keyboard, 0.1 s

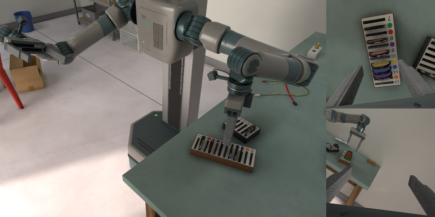R -409 410 808, 80 7 -60, -53 -40 -75, 128. L 227 579 607, 1 100 -6, 39 5 92, 78. Camera 691, 0 62 79, 100 -1 0

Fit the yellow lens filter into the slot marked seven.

L> f1
